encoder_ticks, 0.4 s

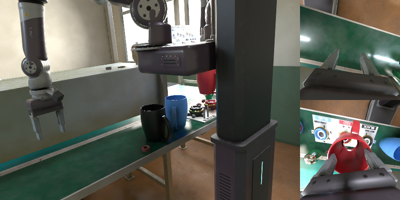R joints 46 29 32 95 1 24 -66, 320 -450 1016, -1 2 -100, -35 94 2, 86. L joints 51 59 0 112 0 9 -46, 288 474 940, 0 0 -100, -9 100 0, 66. Torso joints 868. Base. Camera -455 627 1197, 76 -60 -25, -64 -76 -9
2566,2379,2417,3134,2057,2321,1291,86,2634,2716,2052,3324,2047,2151,1520,66,868,0,0,2048

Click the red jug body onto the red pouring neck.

2609,2461,2411,3059,2049,2314,1224,88,2634,2716,2052,3324,2046,2150,1521,66,868,0,0,2048
